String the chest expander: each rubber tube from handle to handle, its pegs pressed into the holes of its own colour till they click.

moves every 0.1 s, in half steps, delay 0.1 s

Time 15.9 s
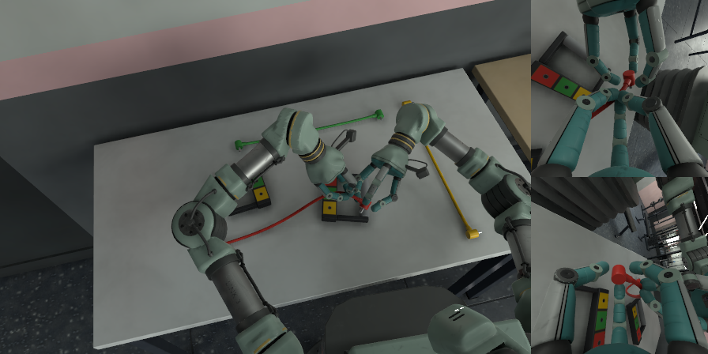C560 R548725364445535424421449534033t500475646i521512647m479512647e628718358 L536719367553582479574443464000t500504647i509496648m492496648e456686331

Rt500503499i495497498m505497498
Rt500513492i482490488m519489488
Rt500524485i471483477m530482476
Rt500524486m530483477 Lm515507491
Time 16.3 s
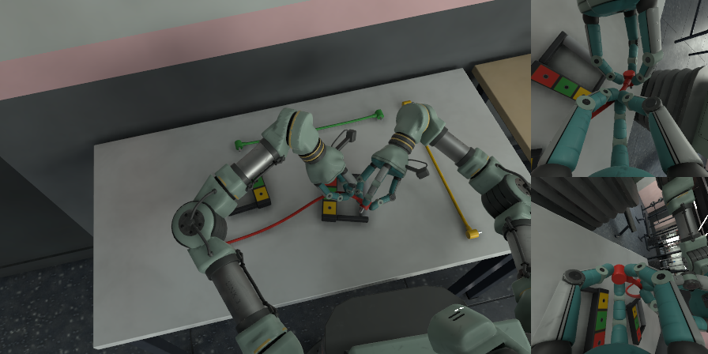C560 R548725364445535424421449534017t500483646i514508646m485508646e628718358 L536719367553582479574443464000t500504647i509496648m492496648e456686331

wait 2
Rt500522487 Lt500493495i487506492m513506492
Lt500500498i494502496m506502496
Lt500508500i502497498m497497498
Lt500511500i505495499m495495499
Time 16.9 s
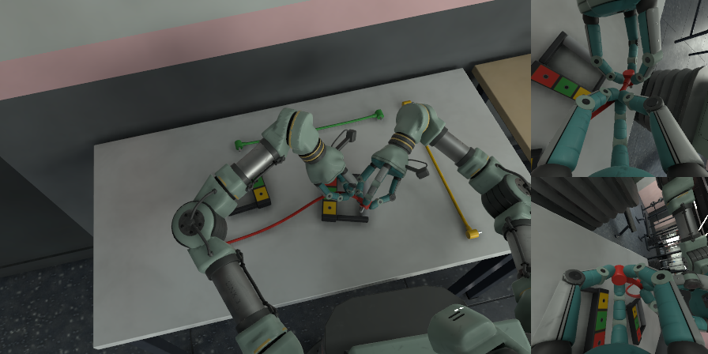C560 R548725364445535424421449534015t500484645i513507645m486508646e628718358 L536719367553582479574443464001t500506646i509497647m491497648e456686331

Li505495499m495495499
hold
Li502499500m498499500
hold
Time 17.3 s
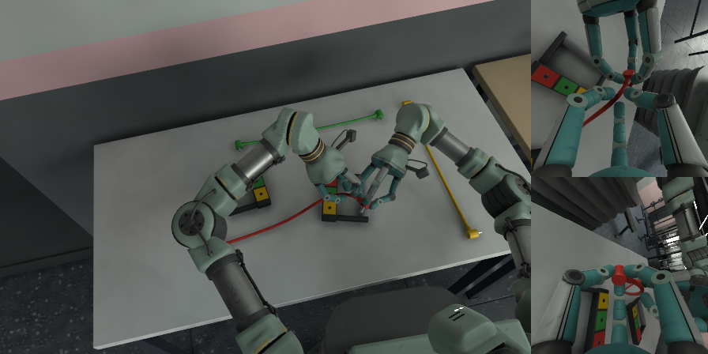C560 R548725364445535424421449534015t500484645i513507645m486508646e628718358 L536719367553582479574443464016t500516646i514492646m486492646e456686331

L492490499t500504500i504498500m496498500
L476472500
R493498513510498497500 L450454502
R482496542531494491500 L422440501
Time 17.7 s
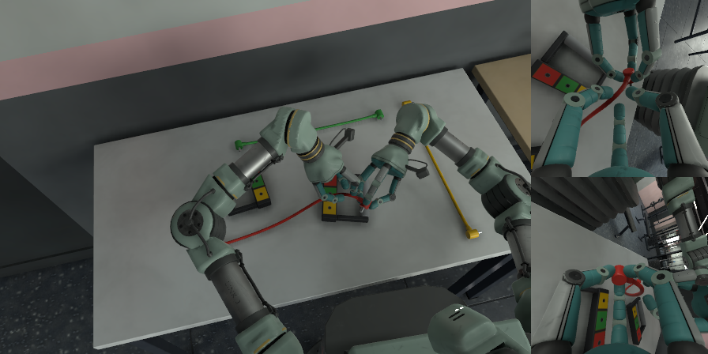C560 R549726364445535424421449534015t500484645i513507645m486508646e628718358 L534717367553582479574443464023t500519646i517490646m483490646e455685331

R468494565555490483500i473485480m529482477 L397436497
R458494574572486478500 L381434490
R452498571580482473500t500524485i472484478m531481474 L370438485
R452502565584480469500t500527483i468482474m534480470 L370442481
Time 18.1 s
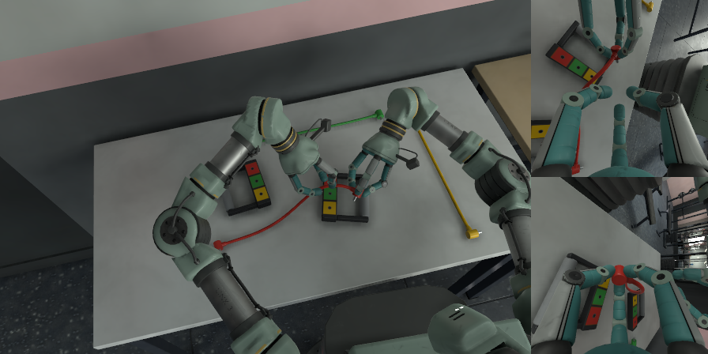C560 R544726374453558434415449516015t500484645i513508645m486508646e621706361 L519708368553582479574443464025t500520646i518490646m482490646e449679325

R451506563583476467500t500529480i465480469m537478465 L378448481
R451510561583474465500t500531479i464479467m538477463 L390456482
R449516559579472463500 L414466485
R445524559577472461500 L447480491
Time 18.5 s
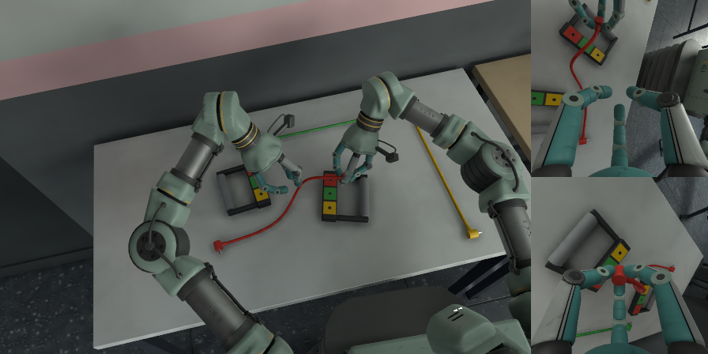C560 R536729385473588462407465485014t500485645i512507645m486508646e608689363 L499700365554582479573443464025t500520646i518490646m482490646e441673317

R449532555569474462500
R458540546557476467500
R473536531540482476500 L502496498
R485524517525490486500
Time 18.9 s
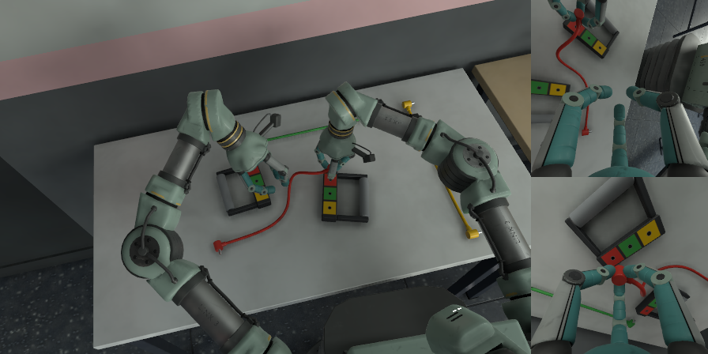C560 R529735394495600493407493464014t500485645i512507645m486508646e593682360 L494698364554582479573443464025t500520646i518490646m482490646e439672314

Rt500526483i469482474m534480470
Rt500522487i474485481m529482477
hold
hold
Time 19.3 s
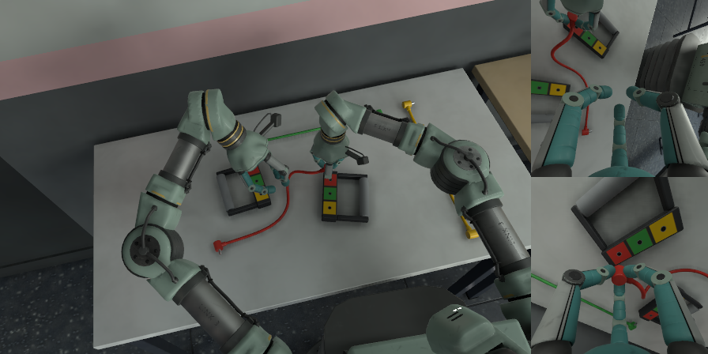C560 R528737396499600501408500461015t500485645i512507645m486508646e588682359 L494698365553582479574443464025t500520646i518490646m482490646e439671314

hold
hold
R504498496 L506498497
R506498495
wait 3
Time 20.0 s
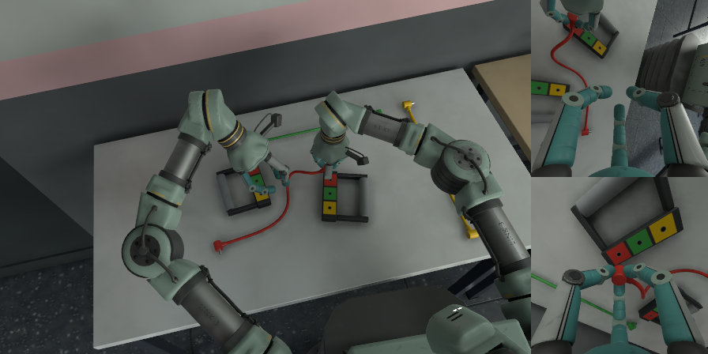C560 R528737396499600501408500461015t500485645i512507645m486508646e589682359 L495698365553582479574443464025t500520646i518490646m482490646e439671314

hold
R511512491500502500500
R519524486500504500500
R521532486
R517530488
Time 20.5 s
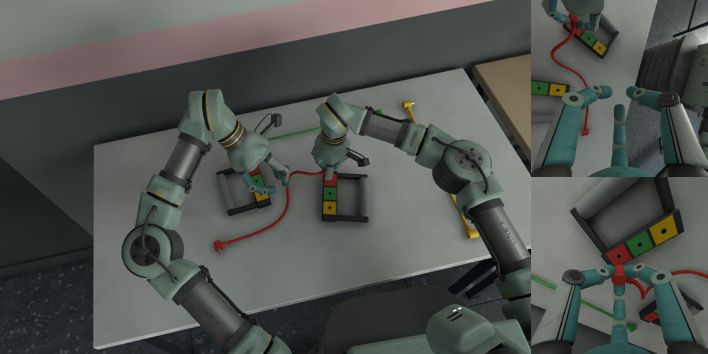C560 R529739395500600501408500462015t500485645i512507645m486508646e590683359 L495698364553582479574443464025t500520646i518490646m482490646e439671314

R509524491
R505518493
R504514496
R504512498
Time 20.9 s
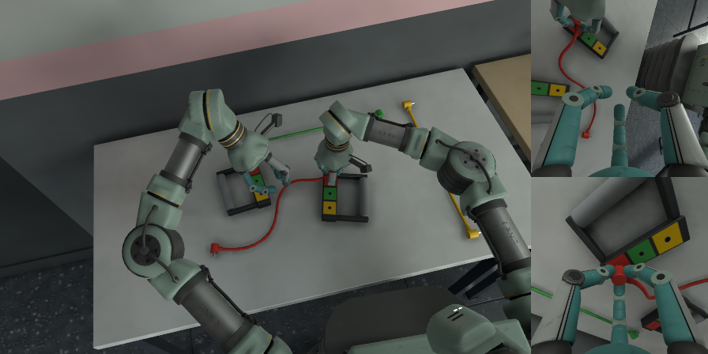C560 R530743394500600501407500463015t500485645i512507645m486508646e593686360 L495698365553582479574443464025t500520646i518490646m482490646e439671314

R504514498
R504516498t499523486i472484479m532481474
R504522498t499526483i469482475m535479469
R504528498t499529480i466480470m537478464
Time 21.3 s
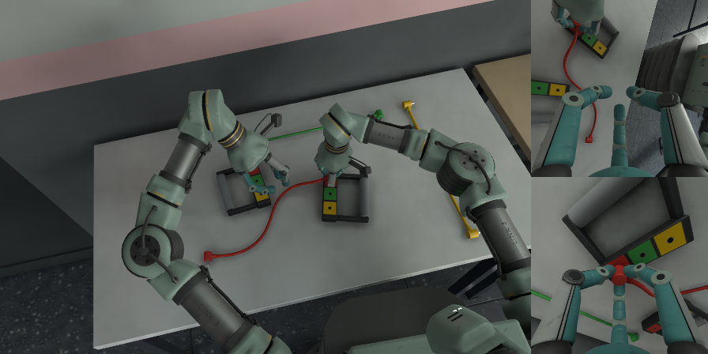C560 R530745394499600501407500463015t500485645i512507645m486508646e593687361 L495698364553582479574443464025t500520646i518490646m482490646e439671314

R504534498t499531479i465479468m539477462
R504536496t499530479m538477463
R504536498i464479466m538478465
hold
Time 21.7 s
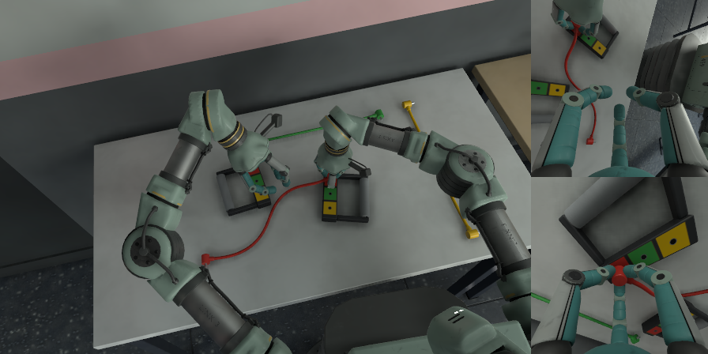C560 R530747394499600501407500463014t500485645i513507645m486508645e593689361 L495698364553582479574443464025t500520646i518490646m482490646e439671314

hold
hold
R502512496t500516491i479488486m522487486 L489508491488486503500t500505500i504498500m496498500
R502502496500500500500t500500501i499500500m501500500 L476518482476472506500
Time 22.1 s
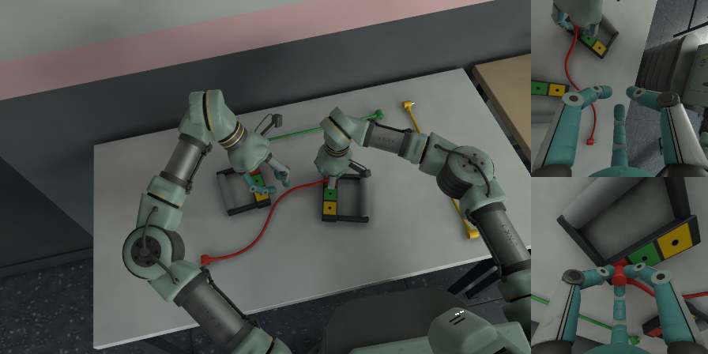C560 R530748394499600501407499463014t500485644i512507644m486508645e593689361 L495698364553582479574443464025t500520646i518490646m482490646e440671314

R504498496t500499500i501501500m499501500 L466526477465458509500
Rt500498500i502501500m498501500 L466526475461454510500
Rt500497499i502501500m498501500 L468522475459452512500
L472520474459452512500
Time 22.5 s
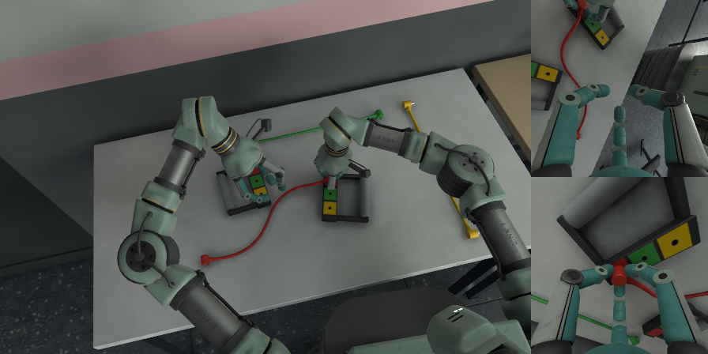C560 R530748394499600501407500463019t500482645i515508645m484509645e594689361 L490702362554581476580442486034t500525646i522488646m478488646e436674311

R502492496i501501500m499501500 L476518476459452514500
R501482494t500499502i502502502m499501501 L476518476459452514500
R493454485500496502500t500503499i494497497m507496497e492480497 L476518478459452514500
R483424469498492504500t500499502i501501501m500500501e493466495 L476518480459452514500
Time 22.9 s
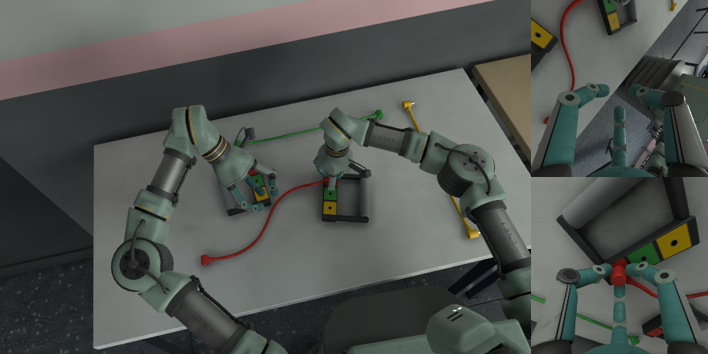C560 R530747394499600501407500463023t500480645i516509645m483510646e594689361 L486705358556579473583448520034t500525646i522488646m478488646e434676308

R462406437499478512500t500507497i490494495m510494495 L478518480459452516500
R446406406498464518500t500512495i486492493m515491492 L478516480457452516500
R431422382500448526500t500498501i504502502m497502502 L478516478457454516500
R422440366501436532500m491505505 L476518480457454516500
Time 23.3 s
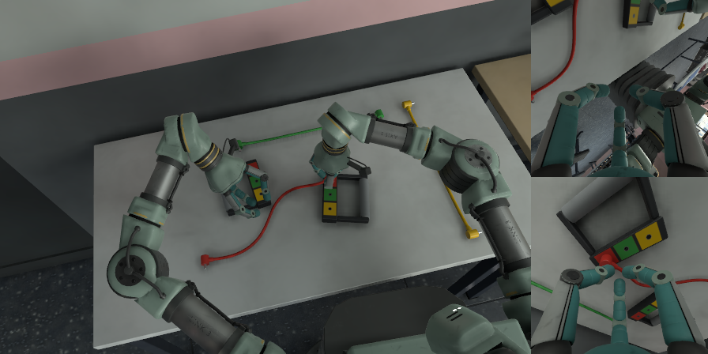C560 R525736387494600501411495455006t500486643i508505642m491505642e594683360 L482708355557577470577462551034t500525646i522488646m478488646e431678306

R417460359503430538500 L476520480457454516500
R415476355506428540500 L474520480457454518500
R415492355510432539500 L474520478457456518500
R417504359511436537500 L472522476457456518500
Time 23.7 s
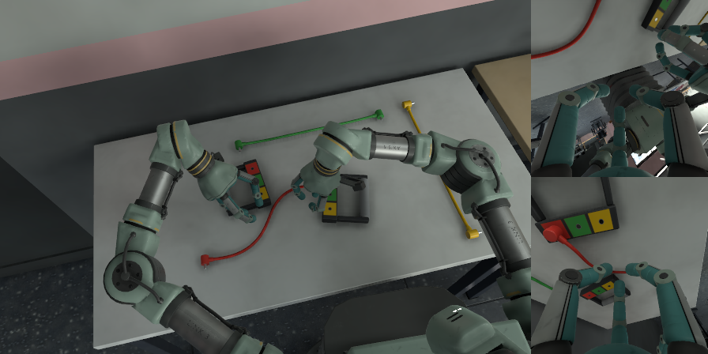C560 R512728366477597497434482427023t500480646i517509646m483510647e594685361 L478711353559574467564483575034t500525646i522488646m478488646e430680303

R427524376511448531500 L467524473457456518500
R441536399510460525500 L465526471459460518500
R462532433506476518500 L474520478471470515500
R481520462
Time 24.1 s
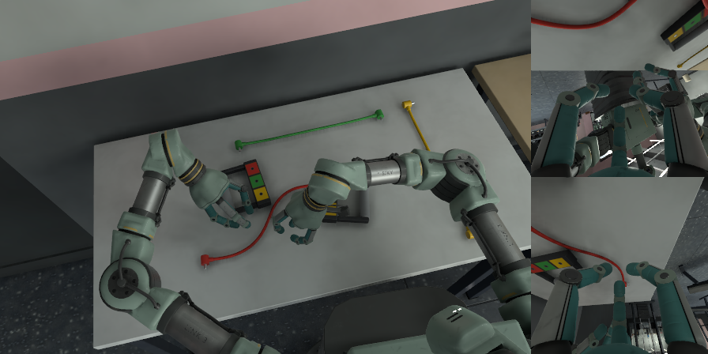C560 R499731346462592494462478410024t500479646i517510646m483510647e589693360 L472715349560572464545507589034t500525646i522488646m478488646e427681300

hold
hold
R504498498
L502498496
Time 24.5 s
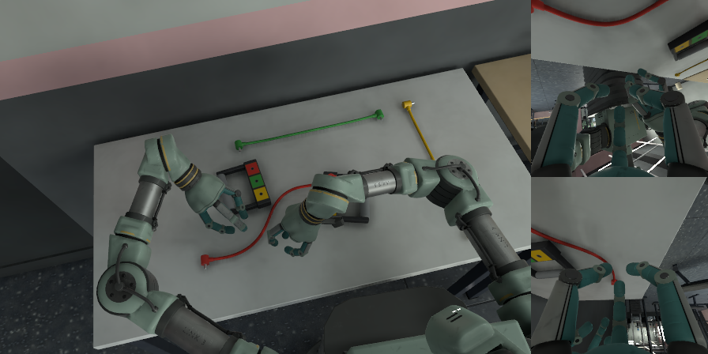C560 R497733342458591493468478408024t500479646i517510646m483510647e588697359 L470717348560572464538515591034t500525646i522488646m478488646e427682299

hold
hold
hold
R504498502
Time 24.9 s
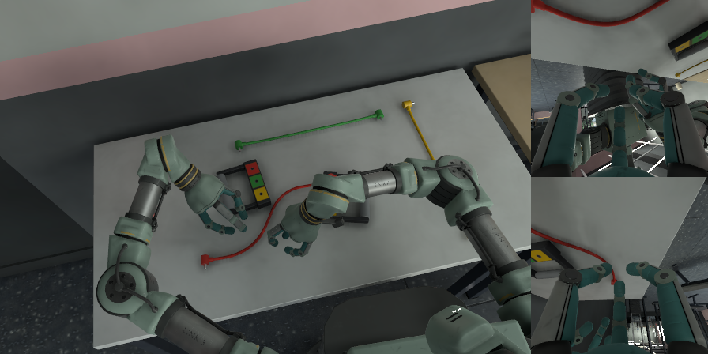C560 R497733342458591493468478408024t500479646i517510646m483510647e588697359 L470717347560572464538515591034t500525646i522488646m478488646e426682299

hold
hold
hold
hold
R502496498 B501503501
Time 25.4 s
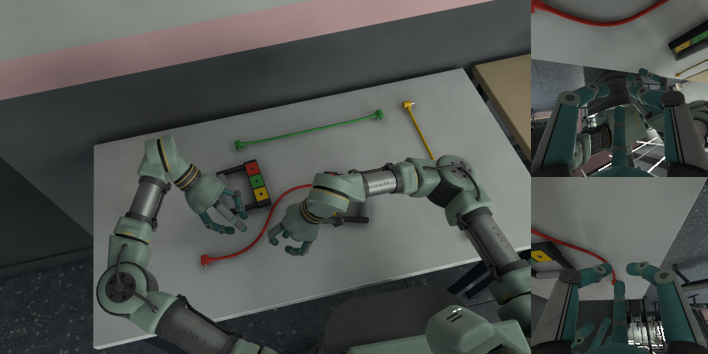C560 R497733342458591493468478408024t500479646i517510646m483510647e588697359 L470717347560572464538515591034t500525646i522488646m478488646e426682299

B504513503
B507528506
B510541509
B512549511
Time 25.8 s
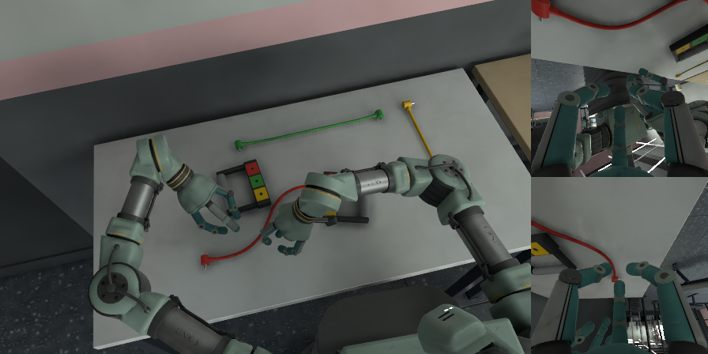C560 R490733342457590492469477407024t500479646i517510646m483510647e582696360 L464716347559572464537515592034t500525646i522488646m478488646e421682298

L490500497500500498500 B514552512
L502496498 B513550512
B511542510
B507530507
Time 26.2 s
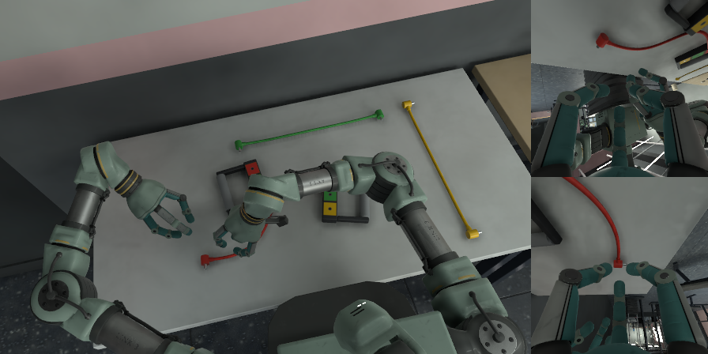C560 R462734342459591491472478406024t500479646i517510646m483510647e557696363 L435718346562571466534515593034t500525646i522488646m478488646e398682296

B504515503
hold
hold
hold
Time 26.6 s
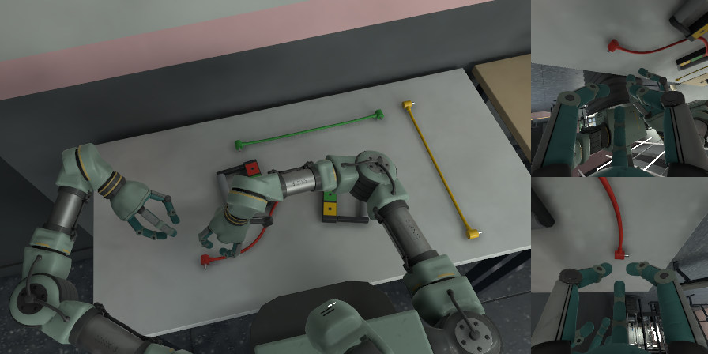C560 R457733342459591490473478406024t500479646i517510646m483510647e548696364 L430717345562571467533515593034t500525646i522488646m478488646e389682295

hold
hold
hold
hold
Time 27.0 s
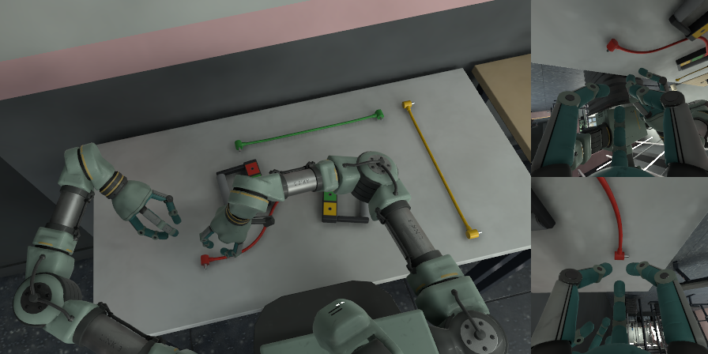C560 R457733342459591490473478406024t500479646i517510646m483510647e547696363 L430717345562571467533515593034t500525646i522488646m478488646e389682295

hold
hold
hold
hold
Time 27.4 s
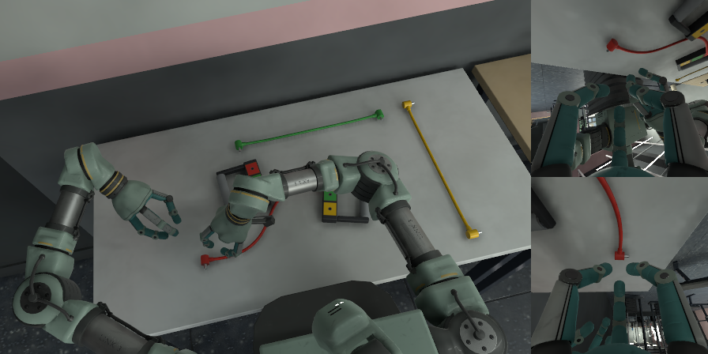C560 R457733342459590490473478406024t500479646i517510646m483510647e548696364 L431717345562571467533515593034t500525646i522488646m478488646e389682295

R500528496
R499560494500498500500
R501588492
R499596494502498500500
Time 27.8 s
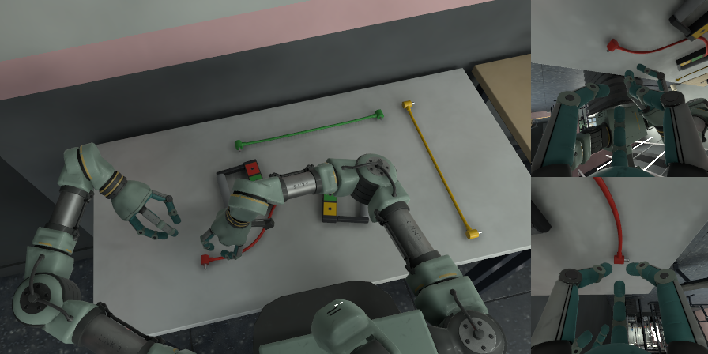C560 R457738341459591490474478406024t500479646i517510646m483510647e548699363 L430717345562571467533515593034t500525646i522488646m478488646e389682295

R501586494502498500500
R499570494m501500500
R502548496t500503499i496498498m505497498
R502530498t500502500i499499500m501499500
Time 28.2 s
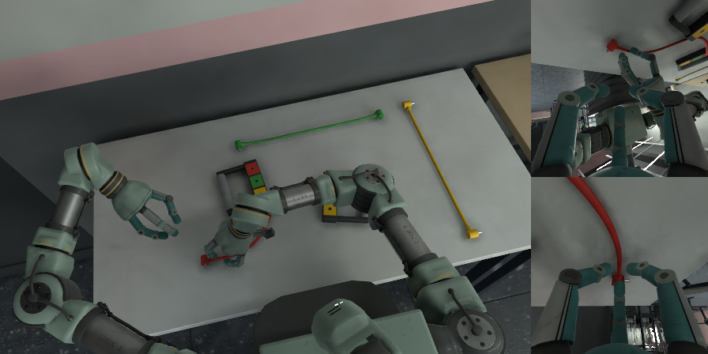C560 R456752341459591490475478406024t500479646i517510646m483510647e548708362 L430717345562571467533515593034t500525646i522488646m478488646e389682295

R504516498t500503499i496498499m504498498
Rt500505498i493496497m507496497
Rt500506497i490494495m510494495
hold
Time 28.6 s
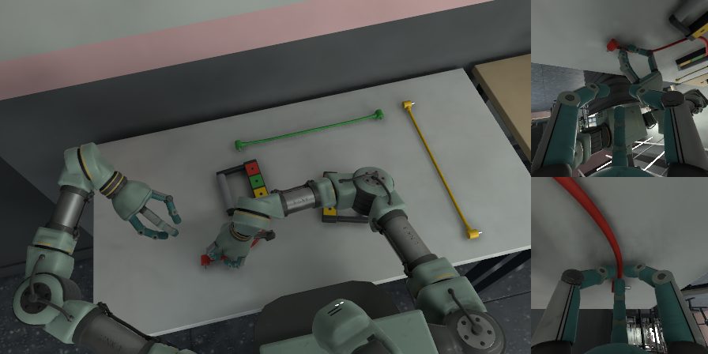C560 R457754341459591491475479406011t500486644i512507644m489507644e548710362 L430717345562571467533515593034t500525646i522488646m478488646e389682295

Rt500503500
Rm504498498
hold
R502498498t500502500i496497499 L504498498
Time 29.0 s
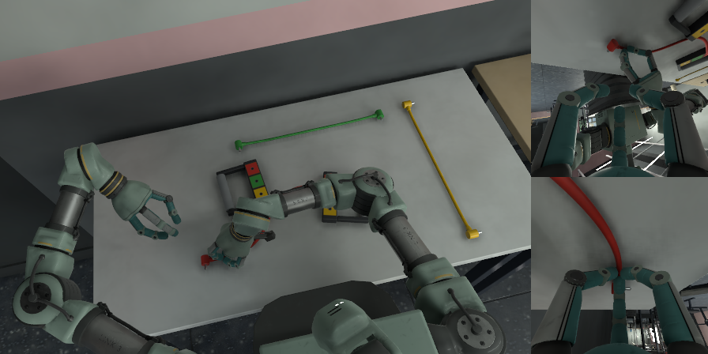C560 R457755341459591491475479406003t500489643i508505643m493504642e548711362 L430717345562571467533515593034t500525646i522488646m478488646e389682295

R502494498 L508502495
R502488498i495497498m504498499 L511506493
R502474498t500503499 L515510493
R502456498500498502500t500502499i496498498m502499500 L517512490
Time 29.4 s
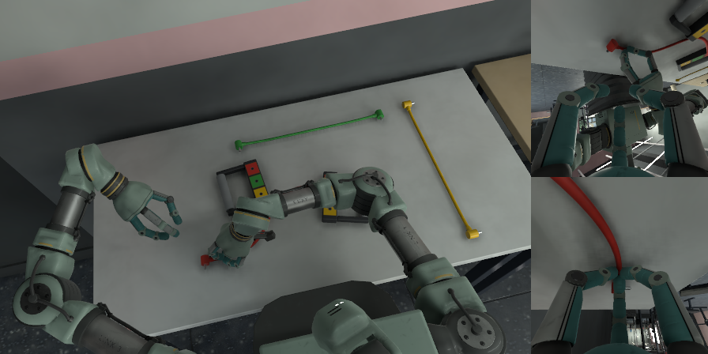C560 R457754341459591490475479406002t500489644i508505644m495503642e548710362 L431718345562571467533515593034t500525646i522488646m478488646e389682294

R504434498501492506500t500500501i499499500m499501501 L517514490
R506416497499484510500t500499501i500500501m497502502 L517514490
R510404499499478516500m498501501 L517514490
R514400499500474518500t500501500i499499500 L517514490
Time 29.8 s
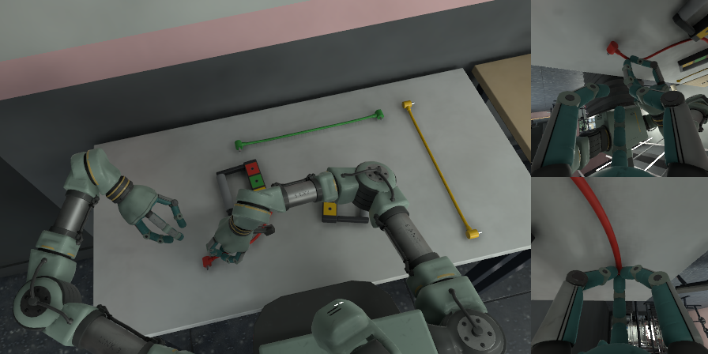C560 R457745340457589488480478405004t500488645i509505645m493504644e549706363 L433720344562571467533515593034t500525646i522488646m478488646e388684294

R518412498500476518500t500502500i498498499m502499500 L517514490
R520430498499482514500t500500502i501500502m498501503 L515512491
R516456497t500502502i499500502m500500503 L511508493
R510476497500494504500t500503501i499500502m501500502
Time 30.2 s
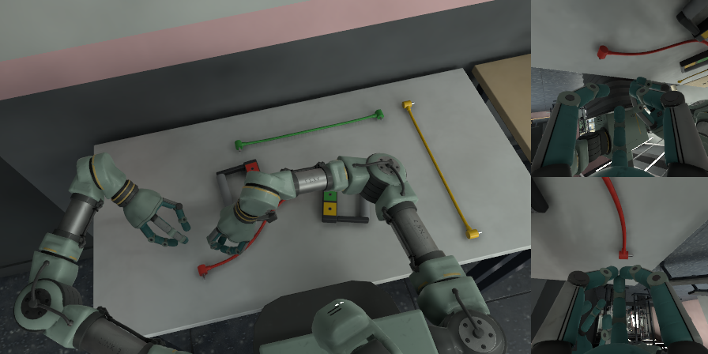C560 R459732340451585483493476403004t500489646i509505645m492504646e553701365 L435723343561571467533515593034t500525646i522488646m478488646e388686293

Rt500505500i497498500m504498500
Rt500505500i496497500m504498500
Rt500503499i497498498m504498498
Rt500504498i494497497m506497497
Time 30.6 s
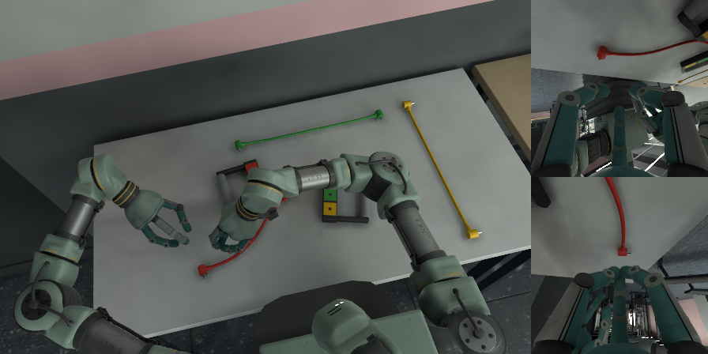C560 R459730340450585482495476403000t500492648i507504647m493504648e554700365 L436723343562571467533515593034t500525646i522488646m478488646e388687293

R497502494510482503500t500502498i497498497m503498497 L502496498
R491508491525458506500t500495499i504502499m496502499 L498492500
R487514487537434511500t500489500i509505500m490505500 L494490503
R487516485543422512500t500488500i510506500m489506500 L490488503502498502500
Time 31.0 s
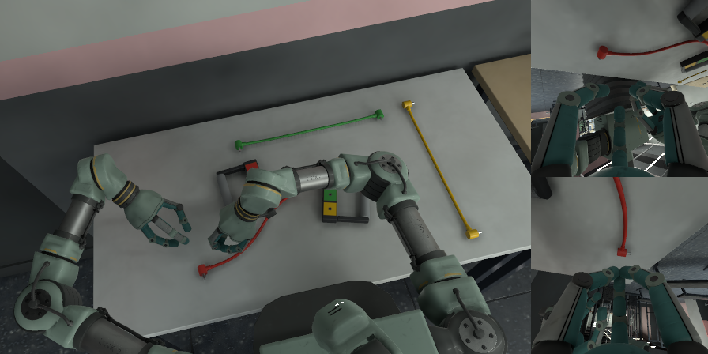C560 R458731340451585482507483402003t500490646i508505646m492504646e554699365 L435723343562571467533515593034t500525646i522488646m478488646e388686293

R489516487545416514500 L490488503
R491516489547414514500 L490488503
R491514491547414514500 L490486505
R493516493547414514500 L490486505500498502500
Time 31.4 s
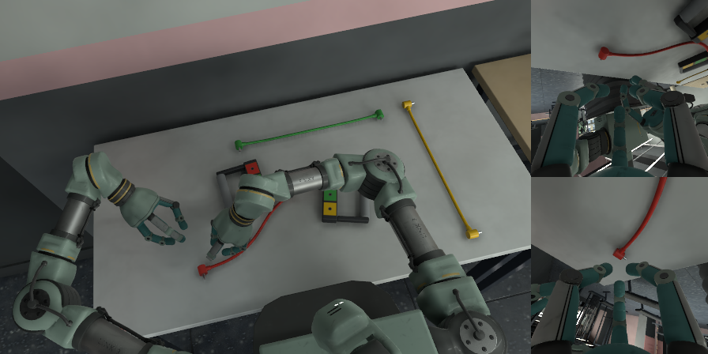C560 R456734338453586481549508413024t500480647i517510646m483510647e551696365 L433722344561572468532514594034t500525646i522488646m478488646e388685293

R493514493545414514500 L490486505
R495516494545412514500 L490486503502498504500
R495516494543412512500 L490486503
R497516494543412512500 L490486503
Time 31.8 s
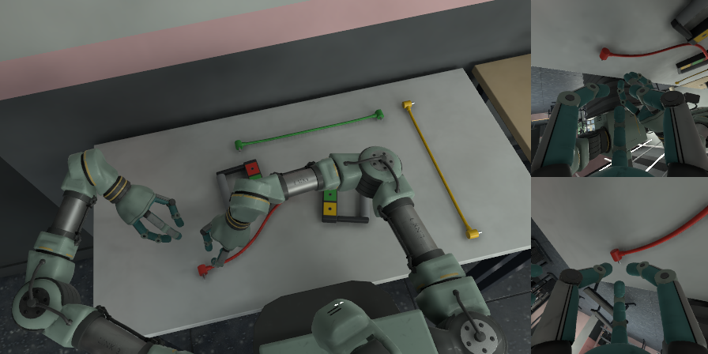C560 R455737337455588482580530448025t500480647i517510646m482510647e549693364 L431720345561573469531514594034t500525646i522488646m478488646e388684293

R497518494543412512500 L490488503502498502500
R497520494541410514500 L490488505
R498522496541410514500 L492488503
R500526496539412515500 L492488503500498502500
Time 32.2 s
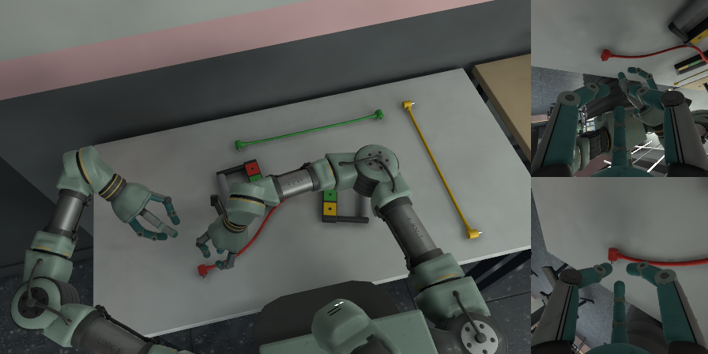C560 R454740336458589481591542498025t500480647i517510646m482510647e547690363 L429718345561574470530514594034t500525646i522488646m478488646e388683293

R502522496531430511500 L494490503
R502514498521456508500
R502504498
R502500498504492502500
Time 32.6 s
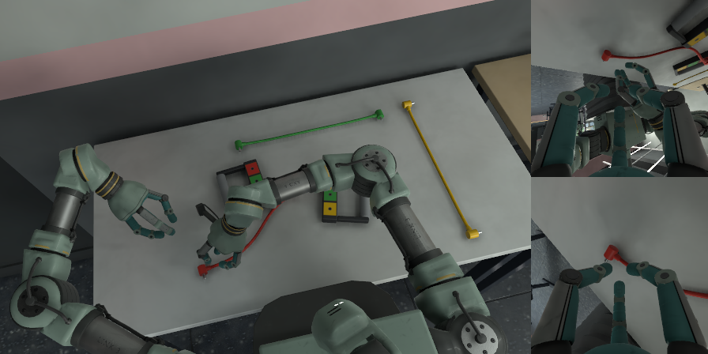C560 R454743336460590481582544536025t500480647i517510646m482510647e546689363 L428717346560574470530514595034t500525646i522488646m478488646e389682293

hold
hold
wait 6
R504520498500508500500
R508542497500514500500
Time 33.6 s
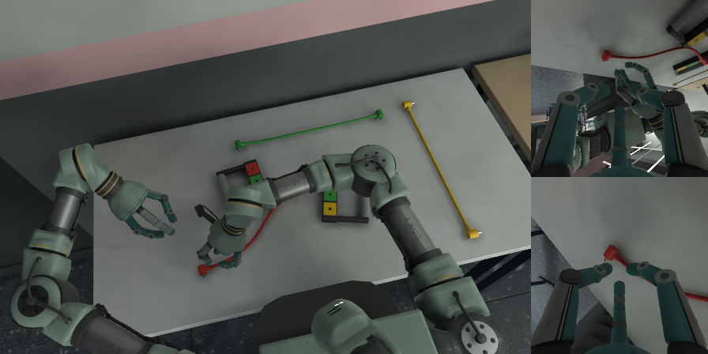C560 R454744336460590481581544538025t500480647i517510646m482510647e546689363 L428717346560574470530514595034t500525646i522488646m478488646e389682293

R508556497500514500500
R508554497m501500500
R504542498t500504499i496498499m505497498
R504528500t500502500i499499500m502499500
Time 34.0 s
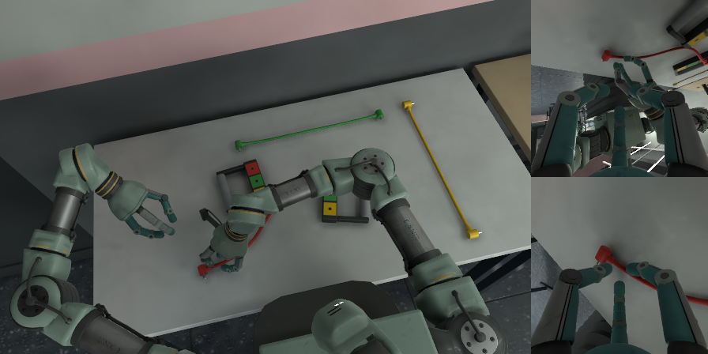C560 R454751336459590483584544533025t500480647i517510646m482510647e546694363 L428717346560574470530514595034t500525646i522488646m478488646e389682293

R502514498t500503499i497498499m504498499
Rt500499501i501501501m499501501
Ri501501501
Rt500503500i499500501m502500501
